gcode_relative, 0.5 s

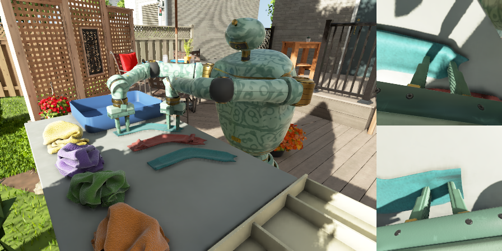R 631 -290 814, 0 -1 -100, 100 1 0, 31. L 428 -175 814, 0 0 -100, -56 83 0, 33. Base. Camera 975 620 1232, -58 -72 -39, -78 62 1

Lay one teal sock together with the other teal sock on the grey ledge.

T1 G91 G1 X-3.1 Y0.4 Z-0.2 A0.0 B-0.2 C0.0 S23.5
T2 G91 G1 X1.5 Y-2.6 Z-0.1 A-0.1 B0.0 C0.0 S23.6
